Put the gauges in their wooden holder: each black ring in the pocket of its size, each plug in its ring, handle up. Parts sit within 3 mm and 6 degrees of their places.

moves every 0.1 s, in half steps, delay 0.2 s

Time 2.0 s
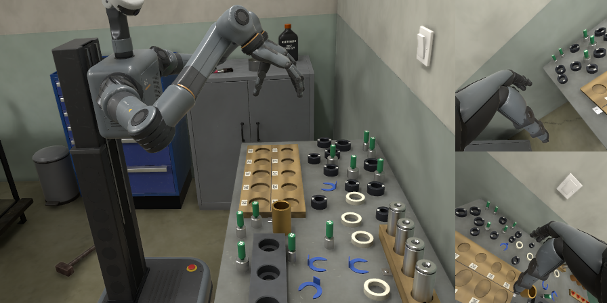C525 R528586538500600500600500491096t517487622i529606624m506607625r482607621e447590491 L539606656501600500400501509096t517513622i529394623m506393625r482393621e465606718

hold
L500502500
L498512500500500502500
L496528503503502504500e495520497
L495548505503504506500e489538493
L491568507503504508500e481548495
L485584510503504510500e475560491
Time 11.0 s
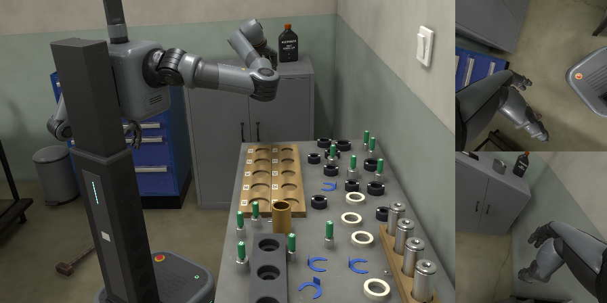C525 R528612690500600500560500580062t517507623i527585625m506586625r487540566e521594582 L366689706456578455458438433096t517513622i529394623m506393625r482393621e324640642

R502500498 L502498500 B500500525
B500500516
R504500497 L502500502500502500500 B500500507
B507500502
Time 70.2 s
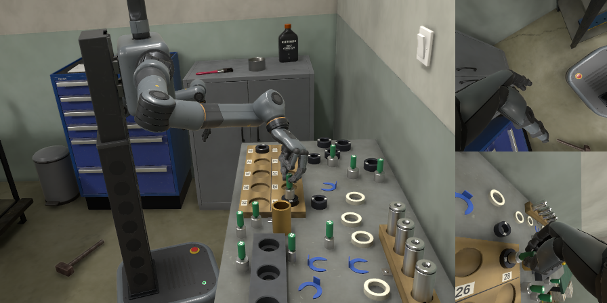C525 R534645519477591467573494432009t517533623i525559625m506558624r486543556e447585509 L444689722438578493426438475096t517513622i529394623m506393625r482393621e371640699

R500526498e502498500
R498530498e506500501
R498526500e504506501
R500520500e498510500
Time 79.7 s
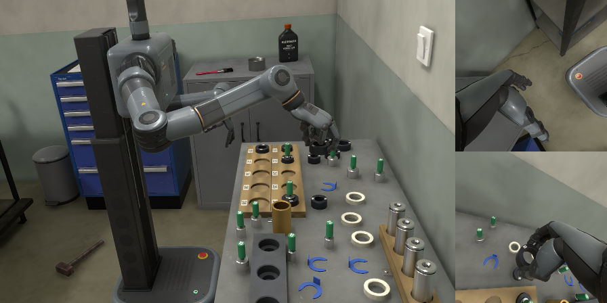C525 R556623526508598515587500451049t517513624i526578625m506579625r487542557e444598507 L472689705439578513421438500096t517513622i529394623m506393625r482393621e394640707

R444512520500486500500
R423528527500480500500
R413542530500476500500
R414546532500476500500
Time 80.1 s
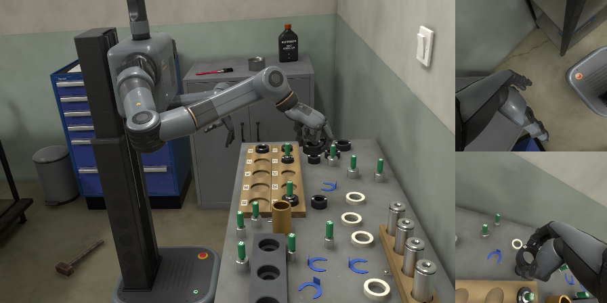C525 R549624529508598516590500456049t517513623i526578625m506579625r487542557e438597505 L472689705439578513422438500096t517513622i529394623m506393625r482393621e394640707

R416552532500476500500
R420554531500478500500
R423558529502480502500
R429560528502480502500
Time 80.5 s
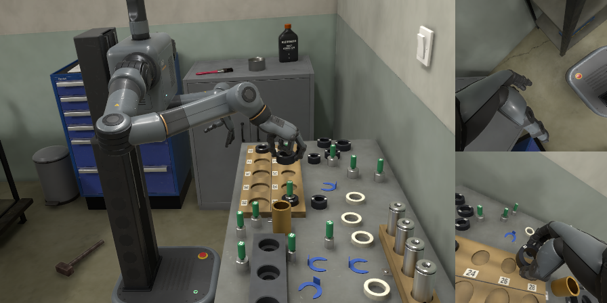C525 R531634535506599516596499473049t517513623i526578625m506579625r487542557e418597503 L472689705439578513422438500096t517513622i529394623m506393625r482393621e394640707

R444554522500484502500
R460546516500488500500
R477534509
R488522504500498502500
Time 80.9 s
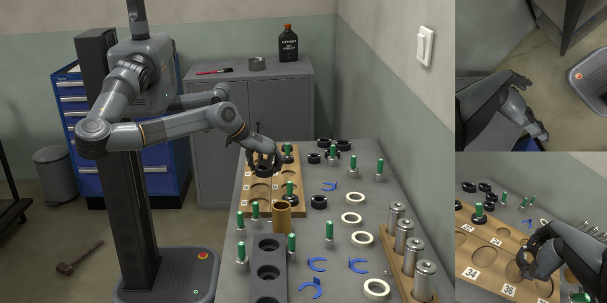C525 R516647541503598517599500487049t517513623i526578625m506579625r487542557e404600506 L472689705439578513421438500096t517513622i529394623m506393625r482393621e394640707

R496510501
hold
Rt503522496r500501499
hold
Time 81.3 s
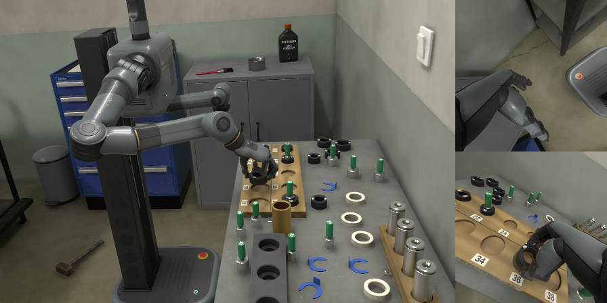C525 R512653542502598517599500490049t517513623i526578625m506579625r487542557e401601507 L472689705439578513421438500096t517513622i529394623m506393625r482393621e394640707

R500500500
R502510500500500498500
R504520501497500496500
R502522502
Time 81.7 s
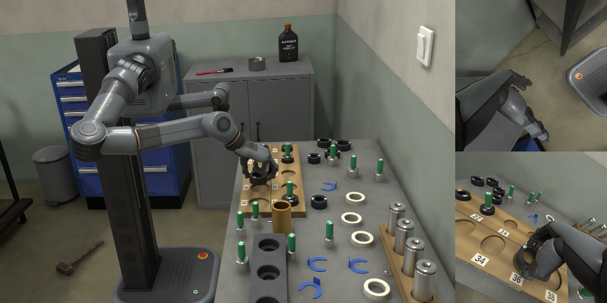C525 R512653542502598517599500490049t518513623i526578625m506579625r486543556e401601507 L472689705439578513421438500096t517513622i529394623m506393625r482393621e394640707

R500520502
R500514500
R500510500
R500508500
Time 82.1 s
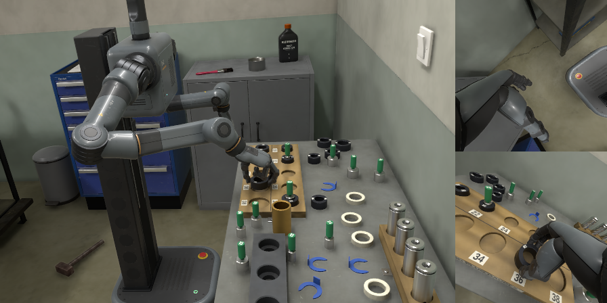C525 R513658542503599516599499490049t518513623i526578625m506579624r486543556e401604508 L472689705439578513421438500096t517513622i529394623m506393625r482393621e394640707

R500506500
hold
hold
Rt501517498i499492499m500492499
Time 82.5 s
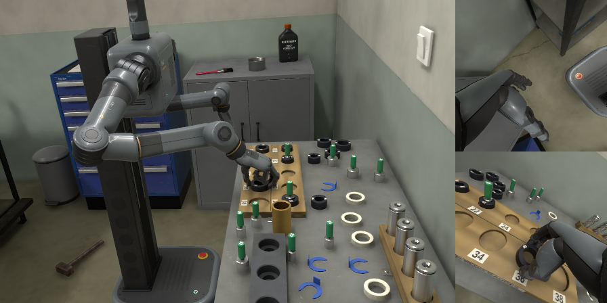C525 R513660542503599516599499490049t518513623i526578625m506579624r486543556e401606509 L472689705439578513421438500096t517513622i529394623m506393625r482393621e394640707

Rt500506500i500497500m500497500
Rt500499500i500501500m500501500
R500496502t500499500i500501500m500501500
R500482500t500499500i500502500m500502500
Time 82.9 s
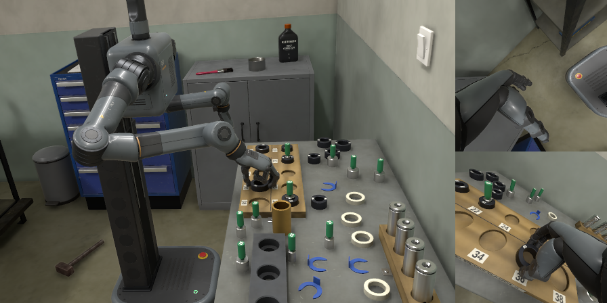C525 R513660542503599516599498490051t517512624i526579625m506579625r486543556e401606509 L472689705439578513421438500096t517513622i529394623m506393625r482393621e394640707

R502468498500496500500t500498500i500502500m500502500
R517458490498488500500t500495500i501506500m500505500r500499502
R536452481496478501500t500493500i501508500m500508500r500499505
R551454473494470501500t500495500r500499505
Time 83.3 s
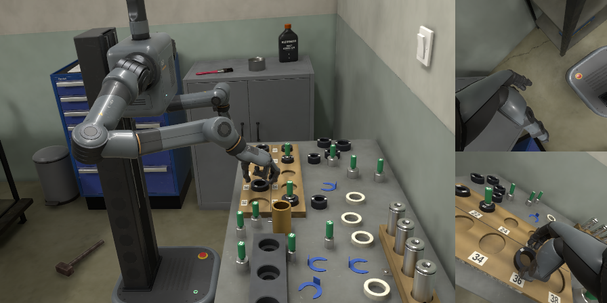C525 R514656542503599516600498492055t517510624i527581625m506582625r486543556e401604508 L472689705439578513421438500096t517513622i529394623m506393625r482393621e394640707

R556462470494466501500r500499505
R558464468494464501500r500499505
R556468468494464499500r500499505
R554474468494464499500t500501500
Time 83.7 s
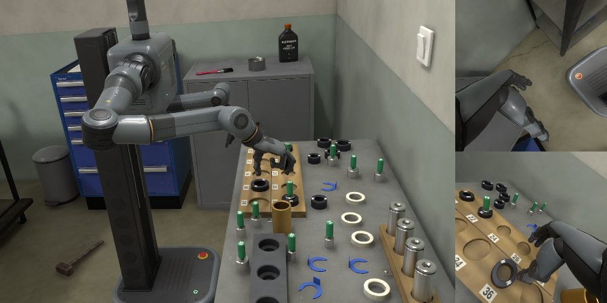C525 R525646536499599512599499515068t517504624i527589625m506589625r487541562e412593503 L472689705439578513421438500096t517513622i529394623m506393625r482393621e394640707

R554480468494464499500
R556486468494464497500
R556492470494464497500
R556504470494464497500
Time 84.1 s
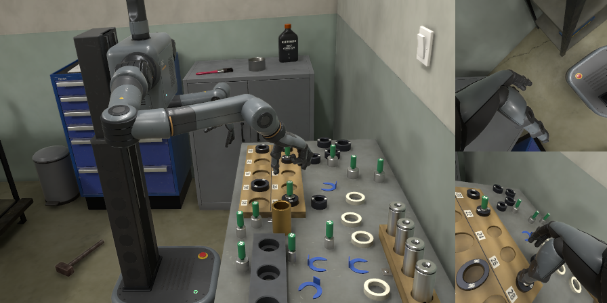C525 R537641529498600507591499541068t517504624i527589625m506589625r487541566e426591502 L472689705439578513421438500096t517513622i529394623m506393625r482393621e394640707

R554518470494464497500
R551540473493466495500
R545558474493470495500
R530564482495480497500
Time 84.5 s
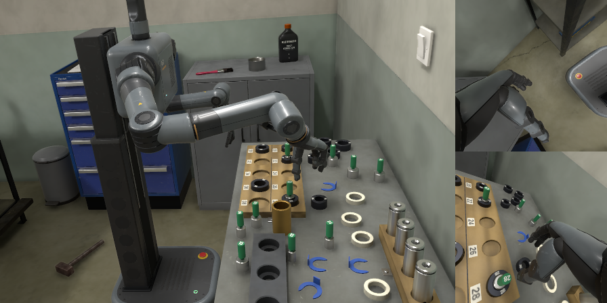C525 R549643522499600502577499564068t517505624i527589625m506589625r487541566e442598507 L472689705439578513421438500096t517513622i529394623m506393625r482393621e394640707

R515558492498490498500
R504542497
R500524498
R498512500
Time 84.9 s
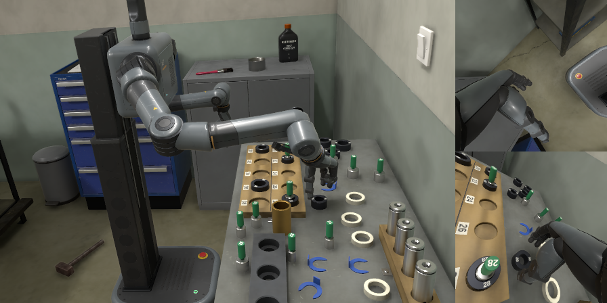C525 R554656519500600500568500574068t517505624i527589625m506589625r487541566e452604513 L472689705439578513421438500096t517513622i529394623m506393625r482393621e394640707

hold
R500500500
hold
R500500498t500503500i500499500m500497500
R500508498t500505500i500497500m500495500
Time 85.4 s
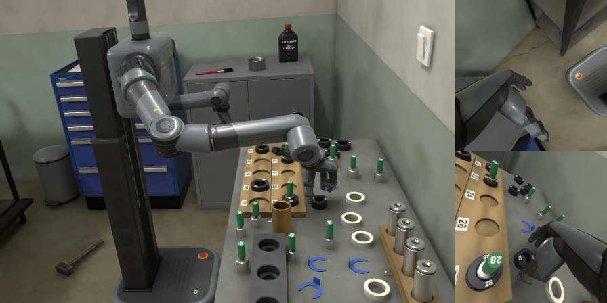C525 R554658519501600500568500573068t517505624i527589625m506589625r487541566e452605513 L472689705439578513421438500096t517513622i529394623m506393625r482393621e394640707

R500516498m500495500
R500520500t499505500i500497500m500495500
R500520500t499504500i500496500m500495500
R500516500t500504500m500495500
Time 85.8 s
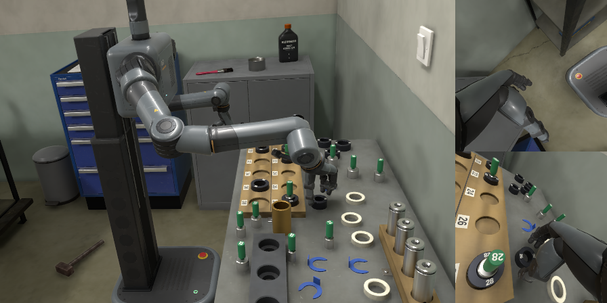C525 R554660519501600500568500573060t517509624i527586625m506584625r487541566e453606514 L472689705439578513421438500096t517513622i529394623m506393625r482393621e394640707

R500510500t500504500i500496500m500495500
Rt500504500i500496500m500495500
Rt500504500i500495500m500495500
Rt500504500i500495500m500494500
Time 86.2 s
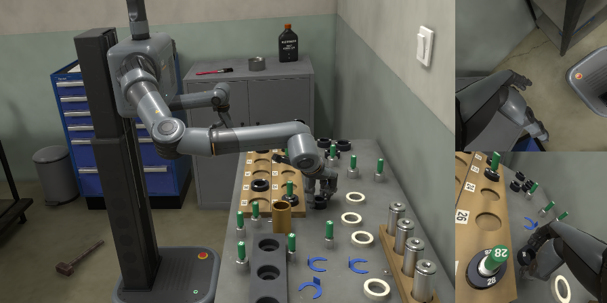C525 R554663519501600500568500573050t517514624i527582625m506578625r487541566e453607515 L472689705439578513421438500096t517513622i529394623m506393625r482393621e394640707

Rt500504500i500495500m500500499
Rt500499500i499494500
Ri499494500m500502500
Rt500504500i500497500m500497500
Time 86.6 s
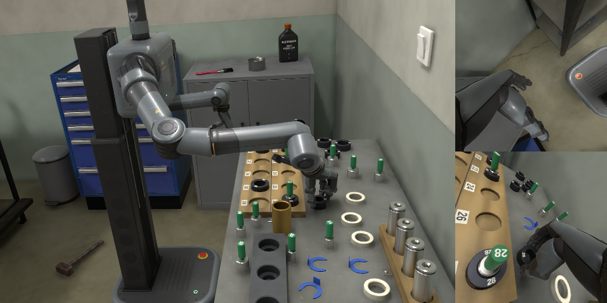C525 R554663519501600500568500573043t517517624i526576625m506575625r487541566e453607515 L472689705439578513421438500096t517513622i529394623m506393625r482393621e394640707

Rt501514498i500496499m500493499r500500498
Rt502523496i499493498m500490498r500500497
R498498500t502522495i499490497m500491497
R498484502t502522495i499488497m500489497r500500497
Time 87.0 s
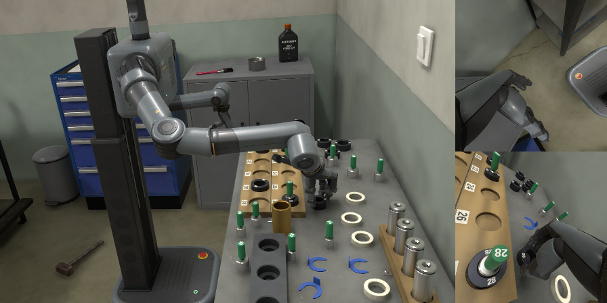C525 R554663519501600500568500573040t517517624i526574625m506574624r487541565e453607515 L472689705439578513421438500096t517513622i529394623m506393625r482393621e394640707

R499466504r500500497
R492442513500504500500i499488498
R479424523500510500500r500500497
R463430539500516500500
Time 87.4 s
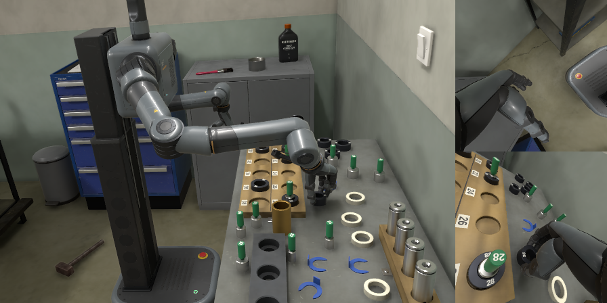C525 R554659519501600500568500573039t517519623i526574625m506574624r487541561e452606514 L472689705439578513422438500096t517513622i529394623m506393625r482393621e394640707

R451450553500520500500e433468467
R442480563500522500500r500501498e429470471
R441502567502522500500e432478479
R450520560502518500500
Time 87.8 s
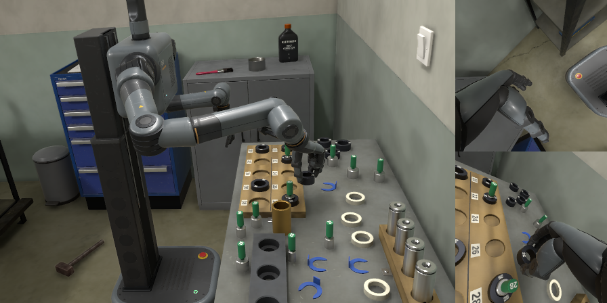C525 R545646528501600499577500564039t517519624i526574625m506574624r487541559e441600507 L472689705439578513422438500096t517513622i529394623m506393625r482393621e394640707

R464526543502514500500r500501499
R479526525502508500500
R491520511
R498510502
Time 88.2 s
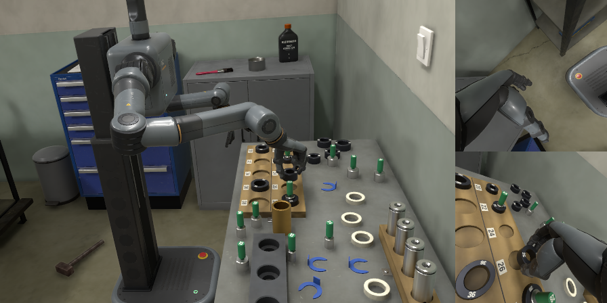C525 R535651539501600500585499553039t517519624i526574625m506574624r487542557e429597504 L472689705439578513421438500096t517513622i529394623m506393625r482393621e394640707

R500502500
hold
R498498500500502500500
hold
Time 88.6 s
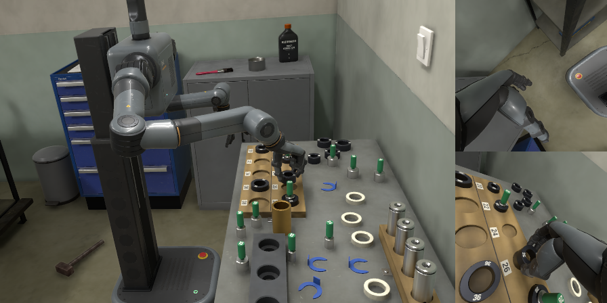C525 R535653540501600500585499553039t517519624i526574625m506574624r486543557e428599504 L472689705439578513421438500096t517513622i529394623m506393625r482393621e394640707

R500498500
hold
hold
R500498502
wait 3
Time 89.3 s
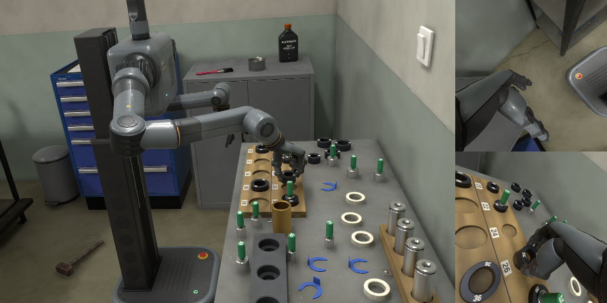C525 R535653540501600500585499552039t517519624i526574625m506574624r486543557e428599504 L472689705439578513421438500096t517513622i529394623m506393625r482393621e394640707

R500510500
R500518500
R500520500
R500518500
R498516500
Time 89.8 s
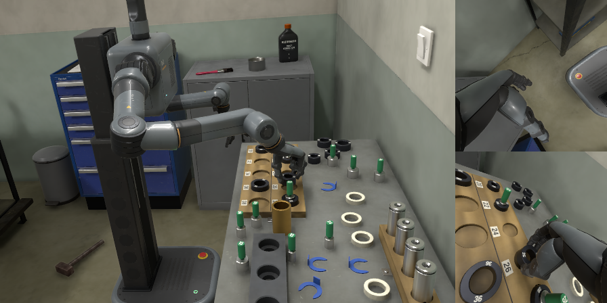C525 R535655540501600500585499552039t517519624i526574625m506574624r486543557e428600505 L472689705439578513421438500096t517513622i529394623m506393625r482393621e394640707

R498512500
R500510500
R498512500
hold
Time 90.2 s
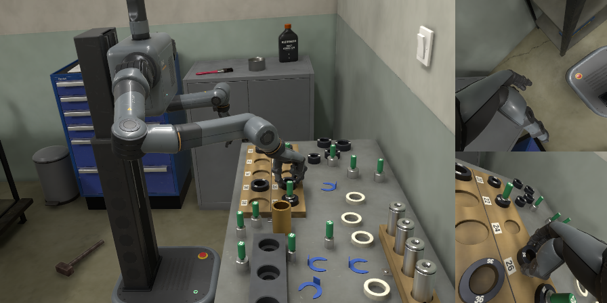C525 R535659540501600500585499552039t517519623i526574625m506574624r486543557e428602505 L472689705439578513421438500096t517513622i529394623m506393625r482393621e394640707

hold
Rt502516497i499491499m500491498
Rt500505499i500497499m500497499
R500498500t500499500i500501500m500501500
R500496500t500499500i500501500m500501500
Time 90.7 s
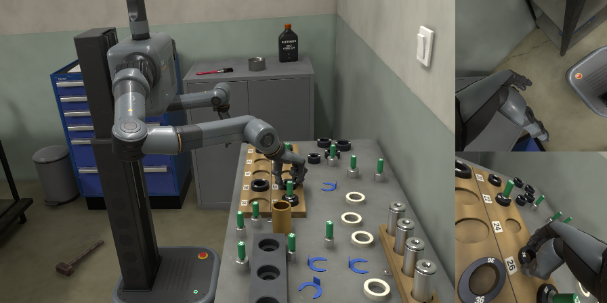C525 R535660540501600500585499552039t516519623i526574625m506574625r486543557e428602505 L472689705439578513421438500096t517513622i529394623m506393625r482393621e394640707

R500484500t500498500i500502500m500502500
R501470506t500498500i500502500m500502500
R511464523t500495500i501505500m500505500r500499501
R522468545t501490500i501510500m500510500r500499505
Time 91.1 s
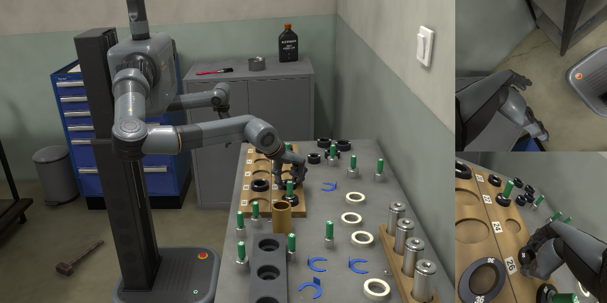C525 R535659540501600500585499552043t516517624i526576625m506576625r486543557e429602505 L472689705439578513422438500096t517513622i529394623m506393625r482393621e394640707

R536476568t501486500i501514500m500514500r500498506
R546482586r500498506
R551490594t500494500r500499505
R549496594
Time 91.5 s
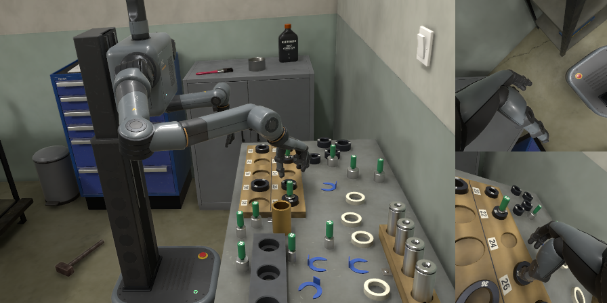C525 R540652549501600500585499552063t517507624i527586625m506586625r487541561e435603507 L472689705439578513421438500096t517513622i529394623m506393625r482393621e394640707

R547500592
R547502590r500500501
R547504590
R547504592
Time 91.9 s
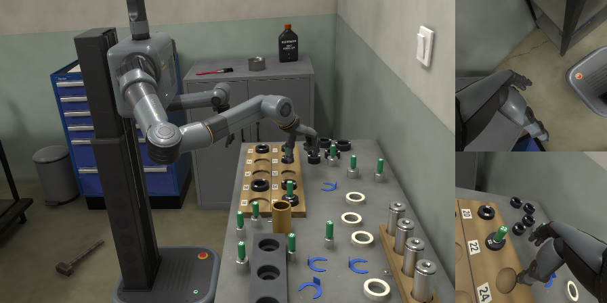C525 R550651569500600500585500552074t517501624i528592625m506592625r487540566e450611515 L472689705439578513421438500096t517513622i529394623m506393625r482393621e394640707

R549504594500498498500
R547504592
R547506590
R547508590
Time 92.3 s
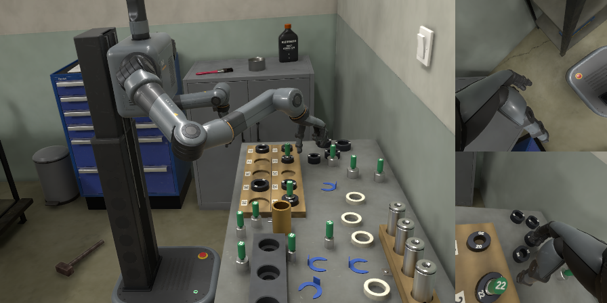C525 R561652590500600500585500553074t517501624i528592625m506592625r487540566e465615528 L472689705439578513421438500096t517513622i529394623m506393625r482393621e394640707

R547510588
R544512583
R536514570
R528514555
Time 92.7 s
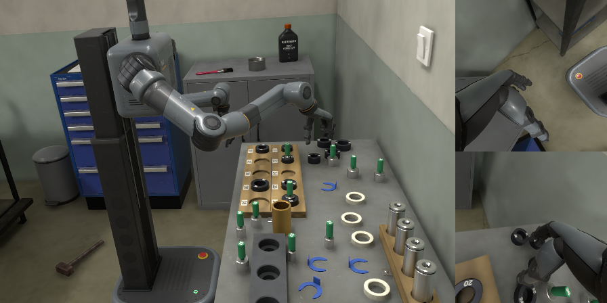C525 R571654610500600500585500553074t517501624i528592625m506592625r487540566e478616545 L472689705439578513421438500096t517513622i529394623m506393625r482393621e394640707

R519514534
R510512517
R505508505
hold
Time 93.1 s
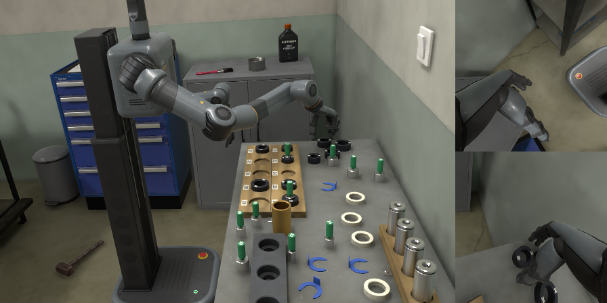C525 R578657622500600500585500553074t517501624i528592625m506592625r487540566e484614557 L472689706439578513421438500096t517513622i529394623m506393625r482393621e394640707

R500500500
hold
Rt500503500i500498500m500497500
R500508500t500505500i500496500m500495500
R500518500t500505500
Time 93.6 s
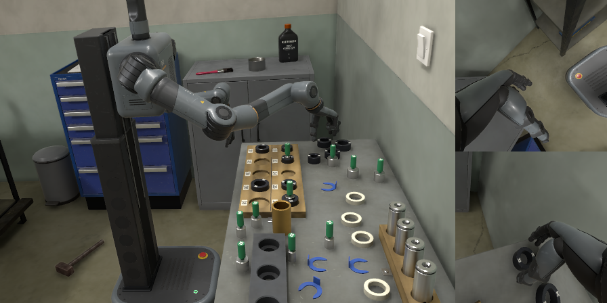C525 R578658623501600500585500553074t517501624i528592625m506592625r487540566e484614558 L472689705439578513421438500096t517513622i529394623m506393625r482393621e394640707

R500524500t500505500i500496500m500495500
R500520500t500504500i500496500m500495500
R500514500t500504500i500496500m500495500
R500510500t500504500i500496500m500495500
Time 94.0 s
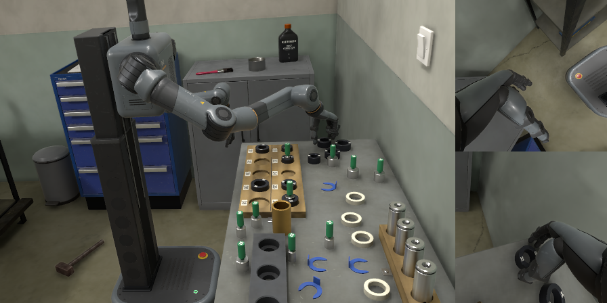C525 R578662623501600500585500553063t517507624i527587625m506586625r487540566e484615559 L472689705439578513421438500096t517513622i529394623m506393625r482393621e394640707

Rt500504500i500496500m500495500
Rt500504500i500495500m500495500
Rt500504500i500495500m500499500
Rt500504500i500495500m500501500
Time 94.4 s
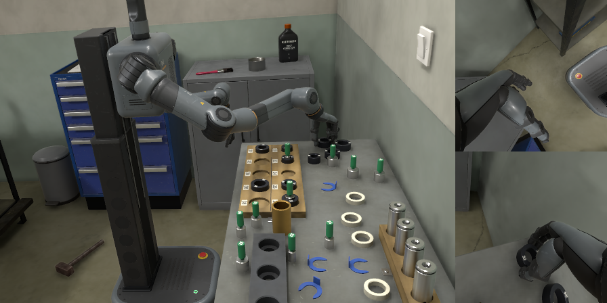C525 R578664623501600500585499553053t517512624i527582625m506580625r487540566e483616559 L472689705439578513421438500096t517513622i529394623m506393625r482393621e394640707

Rt500499500i500495500
Ri499495500
Rt500507499i500497499m500495499r500500499
Rt501517498i500495499m500492498r500500497
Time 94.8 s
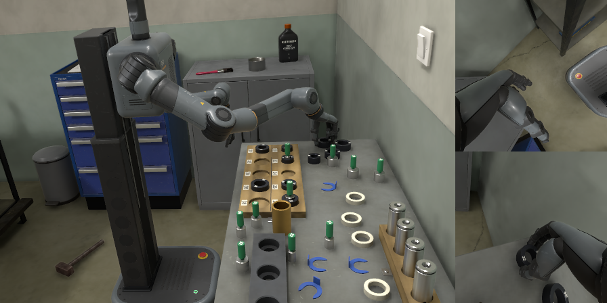C525 R578664623501600500585499553050t517513624i526577625m506580625r487540566e483616559 L472689705439578513421438500096t517513622i529394623m506393625r482393621e394640707

Rt502524496i499492498m500489497
R500498500i499491499r500500497
R498486498t501522496i499489498m500489497r500500497
R491472495500498500500r500500497
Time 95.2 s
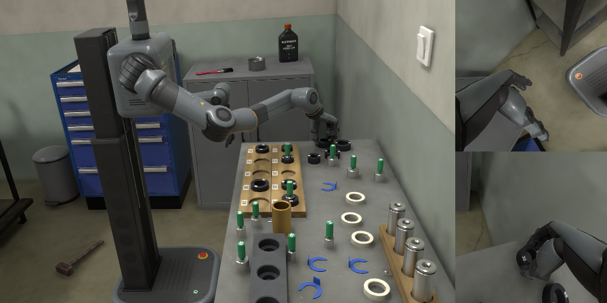C525 R578664623501600500585500553045t517515623i526576624m506578624r487540564e483616559 L472689705439578513421438500096t517513622i529394623m506393625r482393621e394640707

R467460482500492500500r500500497e489494453
R443456468500486500500
R425460454500482500500t503522496r500501497
R414468451500480500500
